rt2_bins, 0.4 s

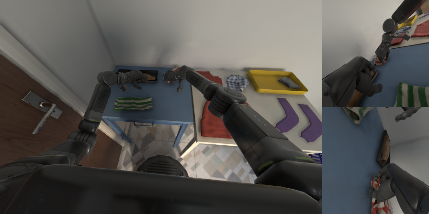R 692 -3 785, 48 -7 -87, 17 99 2, 15, tips 15 26 124, 16 68 126, 7 44 74, -10 40 67, -21 39 60. L 558 161 882, 23 -31 -92, -72 59 -38, 24, tips 15 -20 124, 15 -74 125, 6 -44 75, -10 -40 66, -21 -39 59. Base. Head 5 55. Camera 83 8 1373, 54 5 -84, 9 -100 0

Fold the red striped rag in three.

0 128 128 125 128 128 128 215 128 128 128 128 128 128 128 128 128 128 128 128 128 128 128 128 128 128 128 128 128 191 128 128 128 128 128 128 128 128 128 128 128 128 128 128 128 128 128 128 128 128
